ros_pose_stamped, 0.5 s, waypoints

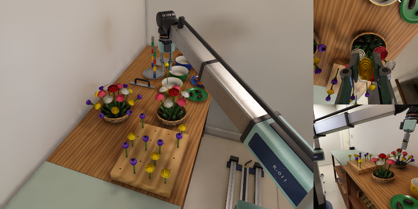R 705 617 188, -13 -9 -99, 45 -89 2, 22. Camera -258 335 773, 73 25 -64, 33 -94 1
pose: {position: {x: 0.7048, y: 0.6174, z: 0.1882}, orientation: {x: 0.970, y: 0.230, z: -0.073, w: 0.029}}
gripper: {position: 0.0217}

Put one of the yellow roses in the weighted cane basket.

pose: {position: {x: 0.7146, y: 0.6145, z: 0.0977}, orientation: {x: 0.959, y: 0.255, z: -0.122, w: 0.033}}
gripper: {position: 0.0205}
